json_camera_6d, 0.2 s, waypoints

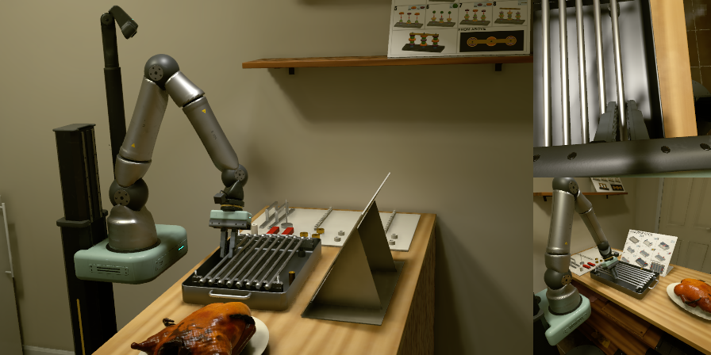R -110 215 1878, -8 98 -19, -96 -3 28, 14. Base. Camera 690, -4 -97 -23
{"arm": {"position": [-0.110, 0.215, 1.878], "rotation": [-0.273, -0.207, -0.940, -0.958, -0.026, 0.284], "gripper": 0.014}, "base": [0.000, 0.000, 0.000]}

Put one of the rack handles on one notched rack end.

{"arm": {"position": [-0.111, 0.205, 1.875], "rotation": [-0.273, -0.205, -0.940, -0.959, -0.026, 0.284], "gripper": 0.014}, "base": [0.000, 0.000, 0.000]}
